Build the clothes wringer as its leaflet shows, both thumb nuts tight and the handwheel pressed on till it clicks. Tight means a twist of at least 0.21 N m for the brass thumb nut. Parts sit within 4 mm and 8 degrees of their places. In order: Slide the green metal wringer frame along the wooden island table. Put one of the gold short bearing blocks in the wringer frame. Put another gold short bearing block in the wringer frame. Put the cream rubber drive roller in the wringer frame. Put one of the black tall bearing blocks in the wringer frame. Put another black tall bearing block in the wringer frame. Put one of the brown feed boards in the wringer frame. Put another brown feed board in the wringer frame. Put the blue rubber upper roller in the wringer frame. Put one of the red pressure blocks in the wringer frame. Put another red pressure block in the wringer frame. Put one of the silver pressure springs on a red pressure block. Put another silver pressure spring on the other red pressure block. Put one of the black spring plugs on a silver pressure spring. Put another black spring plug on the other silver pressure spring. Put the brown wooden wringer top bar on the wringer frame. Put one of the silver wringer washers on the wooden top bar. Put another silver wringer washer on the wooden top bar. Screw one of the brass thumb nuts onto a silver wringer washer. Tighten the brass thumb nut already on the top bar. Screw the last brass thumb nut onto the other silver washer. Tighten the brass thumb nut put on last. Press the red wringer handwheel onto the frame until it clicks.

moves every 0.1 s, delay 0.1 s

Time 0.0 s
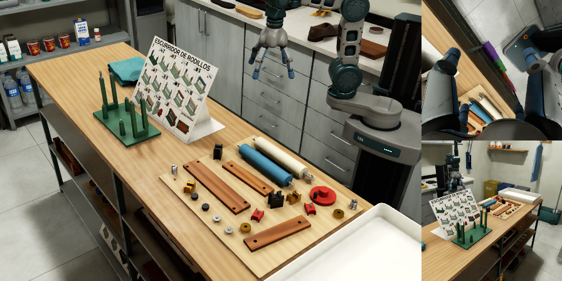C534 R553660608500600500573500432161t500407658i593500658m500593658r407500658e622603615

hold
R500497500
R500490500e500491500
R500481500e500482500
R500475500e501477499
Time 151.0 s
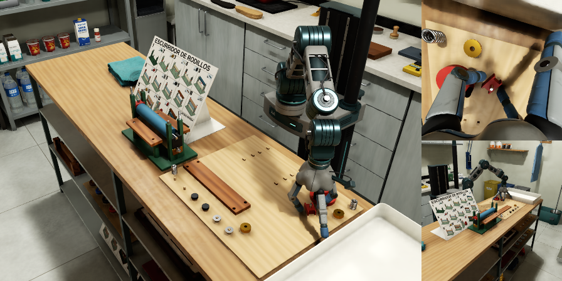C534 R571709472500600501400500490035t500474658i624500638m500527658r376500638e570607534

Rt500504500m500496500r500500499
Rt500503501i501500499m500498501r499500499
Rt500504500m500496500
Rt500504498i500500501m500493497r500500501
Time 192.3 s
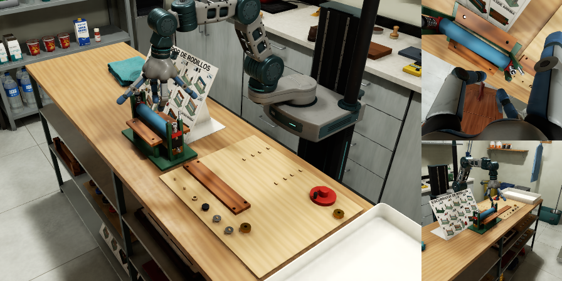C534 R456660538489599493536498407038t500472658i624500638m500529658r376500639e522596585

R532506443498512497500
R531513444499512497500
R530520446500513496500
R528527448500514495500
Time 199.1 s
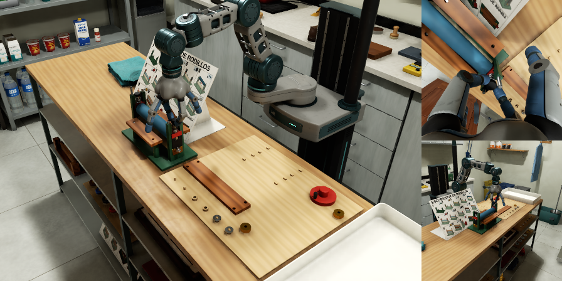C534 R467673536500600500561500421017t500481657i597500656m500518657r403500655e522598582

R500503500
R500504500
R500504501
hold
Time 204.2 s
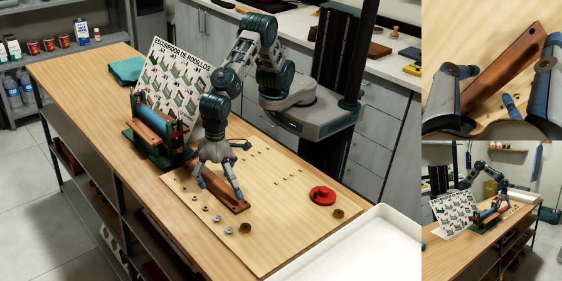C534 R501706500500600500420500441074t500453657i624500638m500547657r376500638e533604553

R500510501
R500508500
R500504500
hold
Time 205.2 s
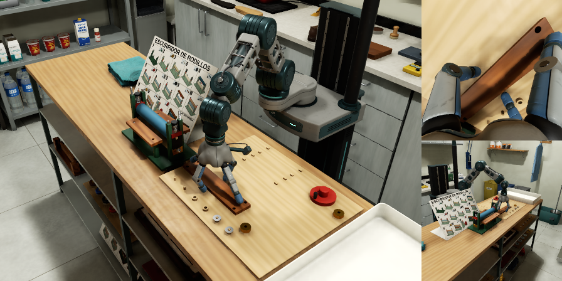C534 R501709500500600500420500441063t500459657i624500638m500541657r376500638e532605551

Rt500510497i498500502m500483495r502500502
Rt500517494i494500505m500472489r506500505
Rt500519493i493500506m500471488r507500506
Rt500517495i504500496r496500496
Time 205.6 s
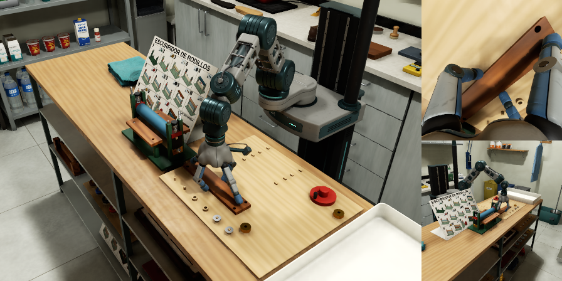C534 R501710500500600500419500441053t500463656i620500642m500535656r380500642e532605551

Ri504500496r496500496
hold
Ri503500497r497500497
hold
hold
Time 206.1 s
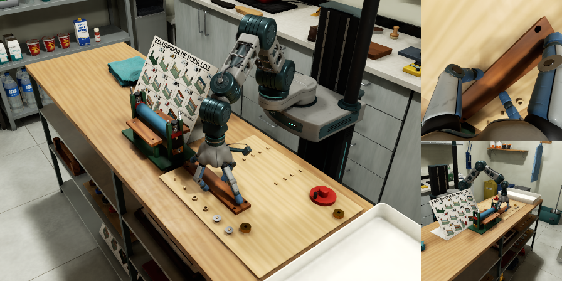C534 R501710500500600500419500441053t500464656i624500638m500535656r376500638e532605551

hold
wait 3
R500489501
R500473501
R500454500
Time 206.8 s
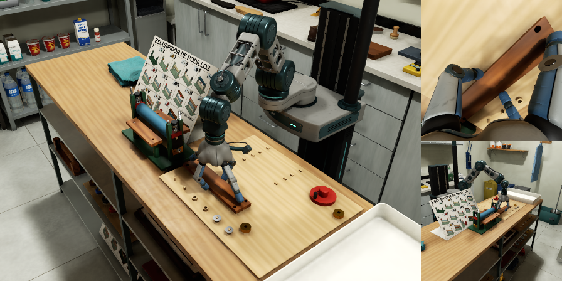C534 R500707500500600500419500441053t500463656i625500637m500535656r375500637e533605552

R500443500
R499437500
R498435502500500500500
R496435506498500502500
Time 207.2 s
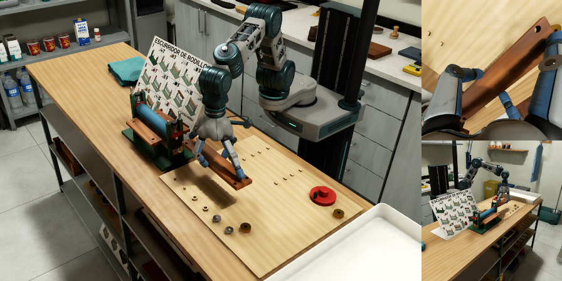C534 R500683500500600499419499441053t500463657i625500637m500535656r375500637e537599559

R493437510495499504500
R483448523494499505500
R471462536495499506500
R462478545497498505500
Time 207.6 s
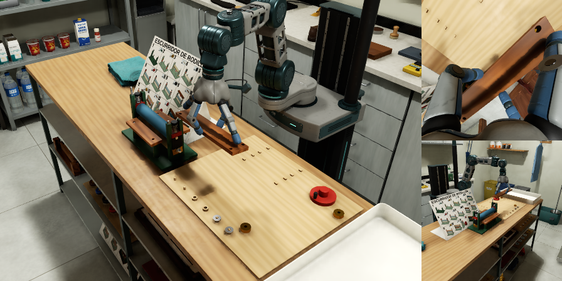C534 R495659507493599492421490440053t500463657i625500637m500535656r375500637e541594569

R459488548499498503500
R458495549501499502500
R458498549502499501500
R459499549502499501500
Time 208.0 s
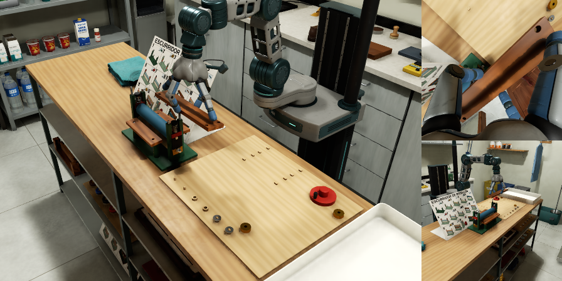C534 R477654527489599491423486438053t500463657i625500637m500535656r375500637e538592581

R458499549502500501500
R458499550502500501500
R459500549502500501500
R463502543504502496500
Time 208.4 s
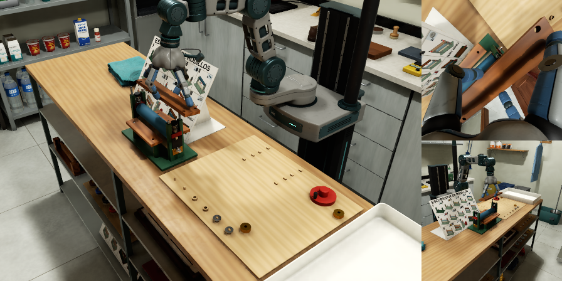C534 R459654548488599493424486437053t500463657i625500637m500535656r375500637e530593588

R469505535505504492500
R480512519504503492500
R492516508503501494500
R500514501
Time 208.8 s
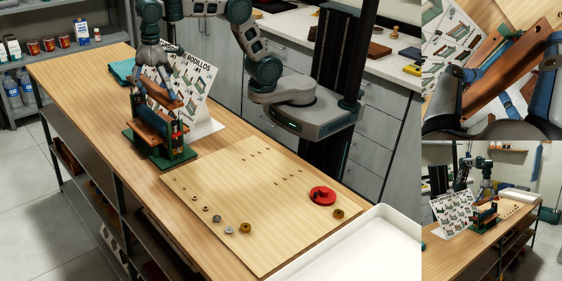C534 R448657561498600499421498439053t500463657i625500637m500535656r375500637e517598590

R501509499
R501504500
R500501500
hold
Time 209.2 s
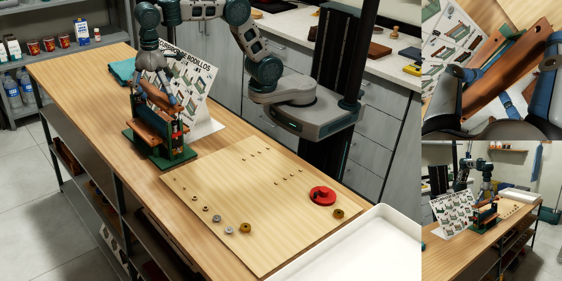C534 R448661561500600500421500439053t500463657i625500637m500535656r375500637e515599589

hold
hold
R501500500
R500502499
R500504499500501499500
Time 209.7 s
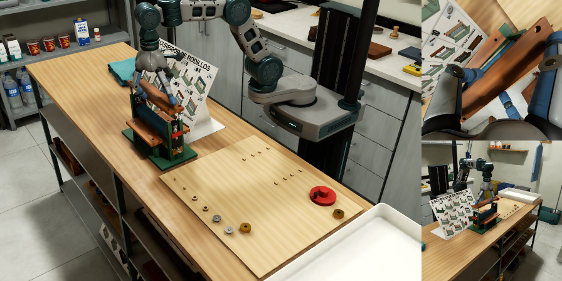C534 R448661561499600500421499439053t500463657i625500637m500535656r375500637e515599589

R500505499
R500505500
R500505501
R500505500
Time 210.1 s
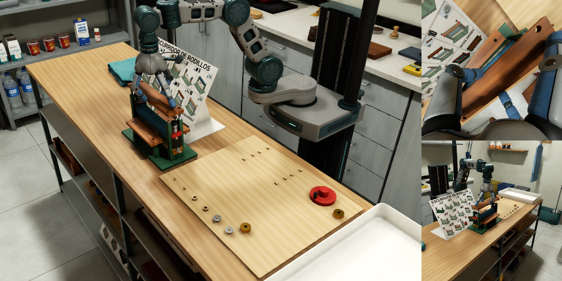C534 R448664560500600500420500440053t500463657i625500637m500535656r375500637e514599588

R500505500
R500505500
R500505500
R500505500
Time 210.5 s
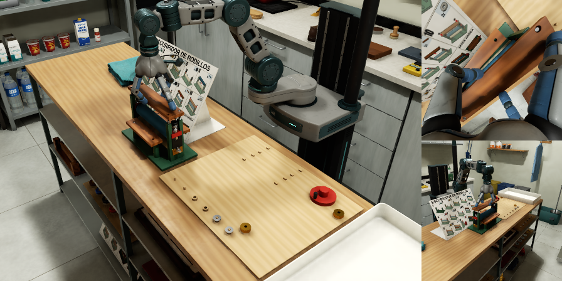C534 R448666560500600500420500440053t500463657i625500637m500535656r375500637e514599589

R500505500
R500505500
R500505500
R500505500
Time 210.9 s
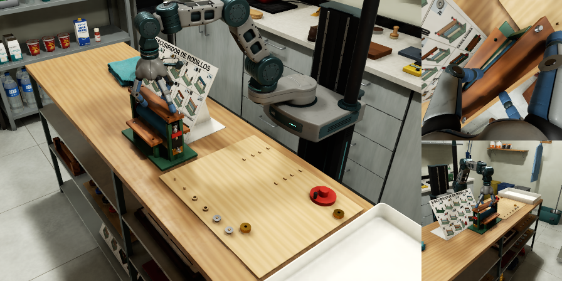C534 R448669560500600500420500440053t500463657i625500637m500535656r375500637e514599588

R501505501
R501505501
R500504500
hold
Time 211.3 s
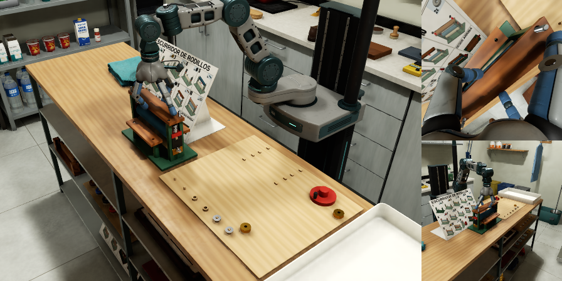C534 R448671561500600500420500440053t500463657i625500637m500535656r375500637e514599589

hold
R500502500t500510497m500483494
Rt500502499m500497499
Rt500498500m500502500
Rt500496500m500504500
Rt500493500m500507500
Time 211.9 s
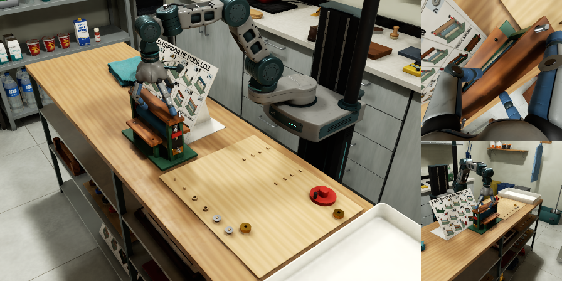C534 R448671561500600500420500440057t500461657i625500637m500537656r375500637e514599588

Rt500493501i499500501m500508501r501500501
hold
hold
R500495500
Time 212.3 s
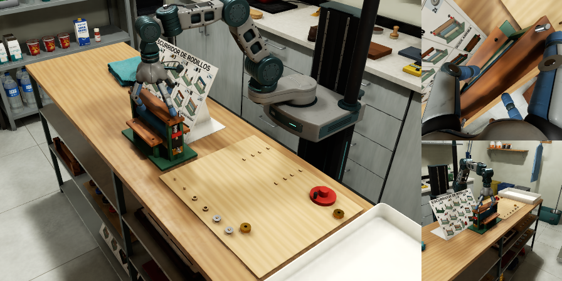C534 R448671561500600500420500440072t500454657i624500637m500545657r376500637e514599588

R500483500
R500475500
R500478500
R500485500
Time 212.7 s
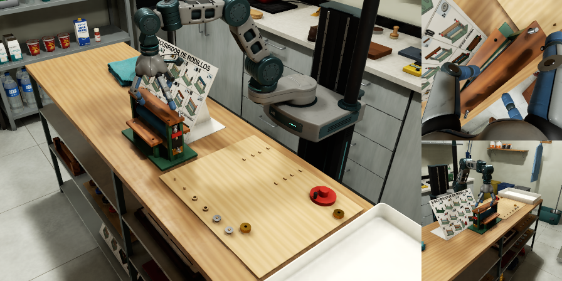C534 R448664561500600500420500440073t500454658i624500638m500546657r376500638e515599589

hold
R500498500
hold
hold
R503489495498499505500t500510500m500491500
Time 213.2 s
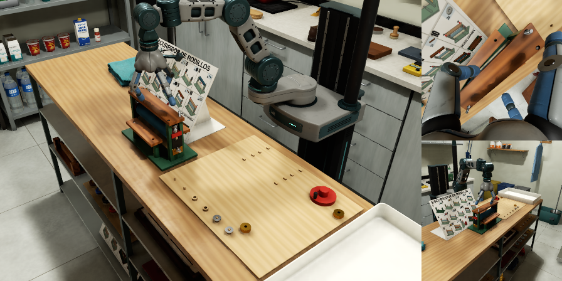C534 R448661561500600500420500440073t500454658i624500638m500546657r376500638e514599589

R508480487496497509500t500512500m500488500
R519483470496496509500t500512500m500488500
R526494454496496506500t500501500m500496500
R529504445498496503500t500506498i498500502m500492498r502500502
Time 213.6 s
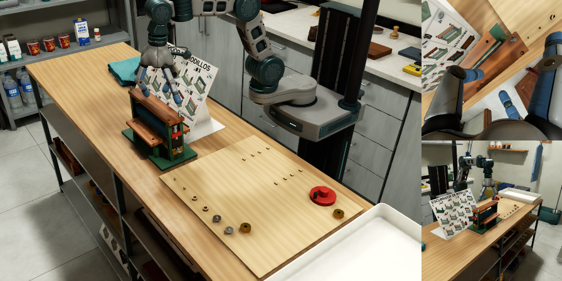C534 R453656552490599495423489437049t500466658i624500638m500534657r376500638e522595589

R530510444499496499500t500505500i500500501m500496500r500500501
R530515444500497497500t500504500m500496500
R529520444501497496500t500502499m500496499
R529523445502497496500t500510496i496500503m500484494r503500503
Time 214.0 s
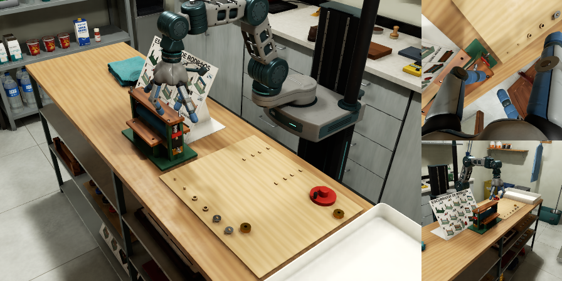C534 R466661528491599493426489433040t500470657i624500638m500530657r376500638e528595579

R529525446502498496500t500503499i499500500m500496499r501500500
R528525446502498497500t500507498i497500503m500491496r503500502
R528525446501499498500t500495503i503500498m500508504r498500498
R529526446500499499500r498500498
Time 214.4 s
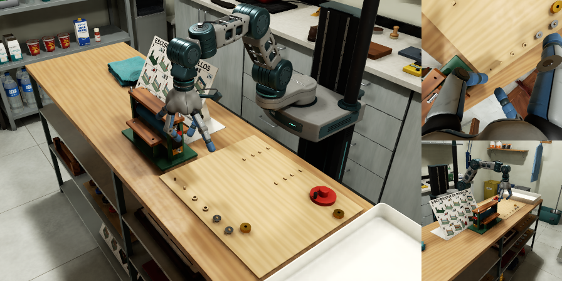C534 R478671504497600497428496431024t500477655i622500640m500520653r378500640e528601563

R529526447500499499500
R528525447
R528525446498500500500t500499500
R528526447497500501500m500501500
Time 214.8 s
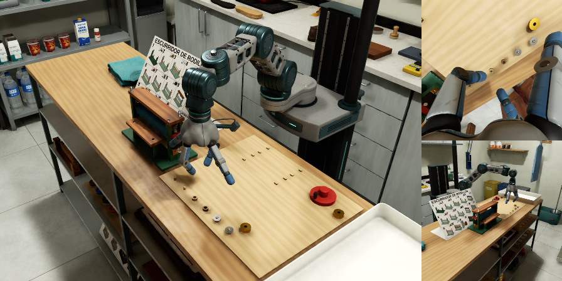C534 R491682482498600498428497430038t500472658i624500638m500528658r376500638e530610546

R527528450
R520533461500499500500
R512536475502499498500
R503528489503500498500
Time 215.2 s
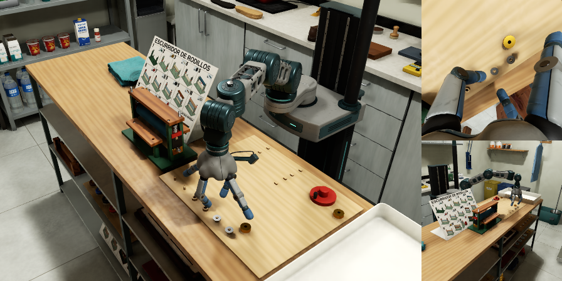C534 R502695463499600498429497430039t500471657i624500638m500529658r376500638e535625531

R500518497502500499500
R499509500
R499503500
hold
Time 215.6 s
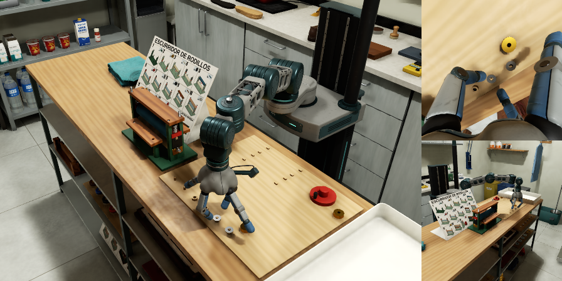C534 R502702461500600500429500430039t500471657i624500638m500529658r376500638e534634526

R500500500
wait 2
R500509500
R500517501
R500518501
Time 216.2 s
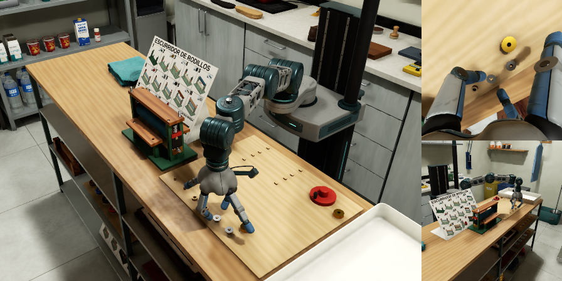C534 R502704461500600500429500430039t500471657i624500638m500529658r376500638e534635526

R500513500
R500507500
hold
hold
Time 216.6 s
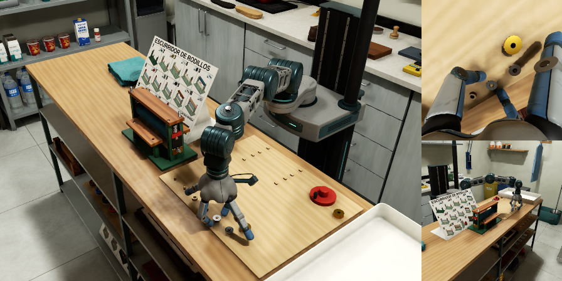C534 R502709461500600500429500430039t500471657i624500638m500529657r376500638e534635526

Rt500510500m500490500
Rt500503499i499500501m500495498r501500501
Rt500506497i497500503m500490496r506500505
Rt500508497i493500506m500487495r507500506
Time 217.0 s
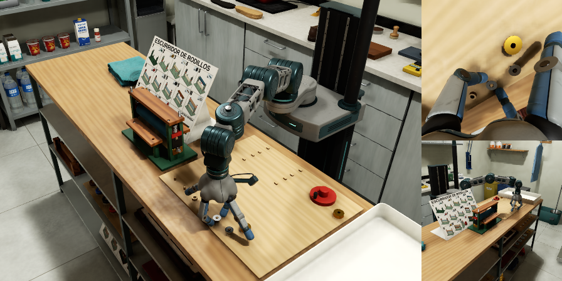C534 R502709461500600500429500430028t500477657i624500638m500523657r376500638e534635526

Rt500508498i493500506m500489496r507500505
Ri493500505r507500505
Ri493500505r507500505
Ri493500505r507500505
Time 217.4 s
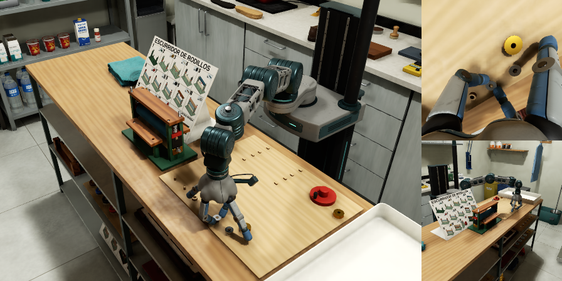C534 R502710461500600500429500430018t500480656i617500644m500518655r384500645e534635526

Ri493500505r507500505
R499492501i493500505r507500504
R498479503499500501500i493500504r507500504
R493467512498502501500i494500503r508500504
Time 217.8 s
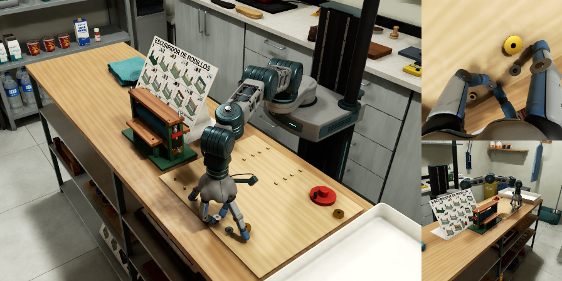C534 R502709461500600500429500430018t500480656i608500650m500518655r393500650e534635526

R485460526498504501500
R477457537498506501500t500505498i495500502r506500503
R473456542499508501500i494500503
R473456544499508501500
